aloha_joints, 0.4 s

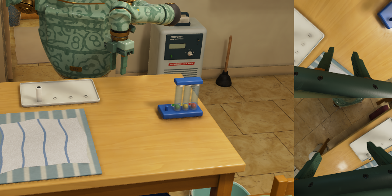R joints 150 39 -90 108 -95 132 -154, 380 -158 304, 0 0 -100, 0 100 0, 110. L joints 125 42 -96 81 147 -125 48, 580 277 171, 1 0 -100, 57 82 1, 43. Torso joints 215. Base. Camera 2200 564 938, -88 -9 -47, -14 99 7
[2.178, 0.738, -1.675, 1.406, 2.571, -2.180, 0.831, 0.39, 2.614, 0.683, -1.577, 1.884, -1.656, 2.311, -2.687, 1.00, 0.215, 0.000, 0.000, 0.000]

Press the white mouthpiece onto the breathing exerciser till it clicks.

[2.175, 0.514, -1.724, 1.353, 2.556, -2.044, 1.097, 0.35, 2.613, 0.684, -1.577, 1.885, -1.655, 2.311, -2.687, 1.00, 0.215, 0.000, 0.000, 0.000]
